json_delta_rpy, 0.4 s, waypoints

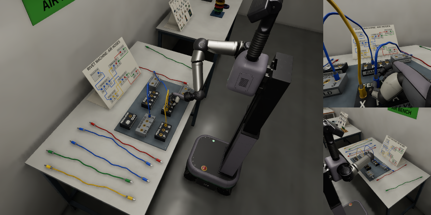R 425 179 71, 46 69 -56, 86 -51 8, 3, tips 15 28 90, 15 48 91, 6 38 52, -9 37 47. Base. Camera 117 1070 1118, 24 -61 -76, -91 -41 4

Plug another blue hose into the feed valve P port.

{"arm": {"position": {"x": -0.8, "y": 0.9, "z": -4.4}, "grip": 0.00, "thumb": {"thumb_x": 0.2, "thumb_y": 11.1, "thumb_z": -5.0}, "index": {"index_x": 3.3, "index_y": -13.7, "index_z": -9.7}, "middle": {"middle_x": 0.0, "middle_y": 0.0, "middle_z": 0.1}, "ring": {"ring_x": 0.0, "ring_y": 0.0, "ring_z": 0.1}}, "base": {"forward": 0.1, "left": 0.1, "turn_left": 0.0}}
